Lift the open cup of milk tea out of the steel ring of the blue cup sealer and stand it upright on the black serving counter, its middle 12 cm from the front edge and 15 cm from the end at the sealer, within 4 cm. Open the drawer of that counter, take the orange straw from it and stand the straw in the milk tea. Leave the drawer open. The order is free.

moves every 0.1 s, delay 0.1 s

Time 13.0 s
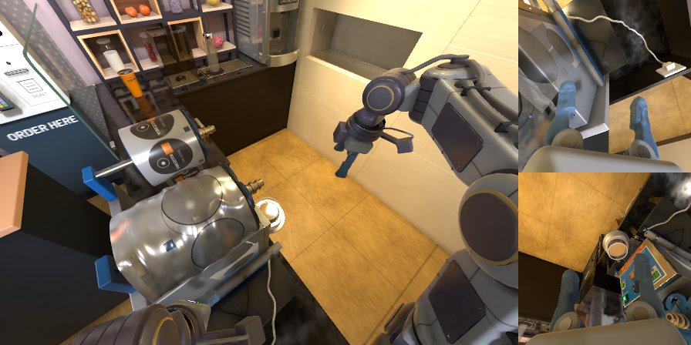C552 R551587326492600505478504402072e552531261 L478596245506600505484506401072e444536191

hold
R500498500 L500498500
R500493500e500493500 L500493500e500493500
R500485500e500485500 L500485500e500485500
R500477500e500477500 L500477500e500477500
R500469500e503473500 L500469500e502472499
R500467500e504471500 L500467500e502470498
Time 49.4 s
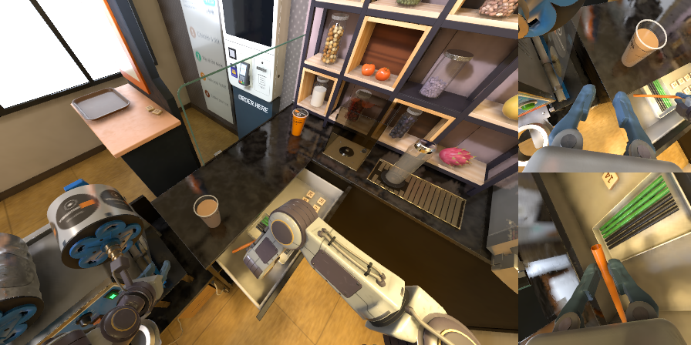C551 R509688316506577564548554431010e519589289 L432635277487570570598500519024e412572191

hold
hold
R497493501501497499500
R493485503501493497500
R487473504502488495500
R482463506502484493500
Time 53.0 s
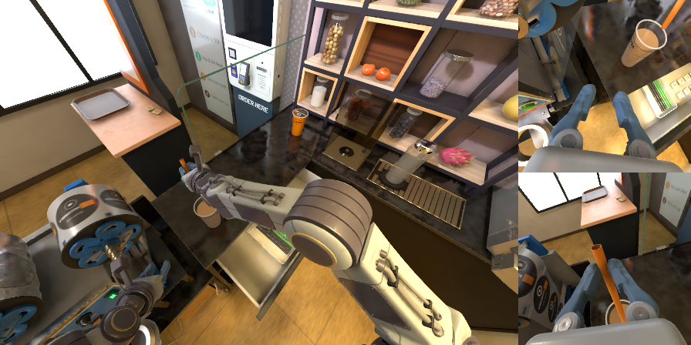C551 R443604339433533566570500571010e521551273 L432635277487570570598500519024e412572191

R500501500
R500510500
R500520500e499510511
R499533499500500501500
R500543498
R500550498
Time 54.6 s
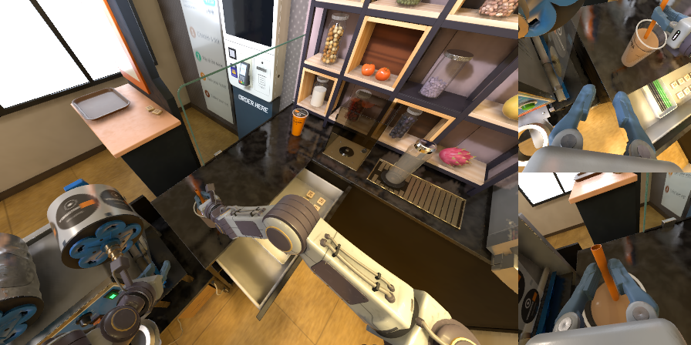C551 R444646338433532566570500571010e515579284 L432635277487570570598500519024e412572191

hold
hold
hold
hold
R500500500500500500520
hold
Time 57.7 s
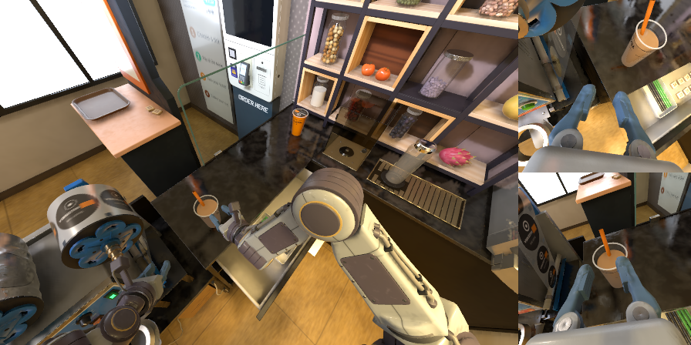C551 R466632315433532566570500571030e525556283 L432635277487570570598500519024e412572191

done
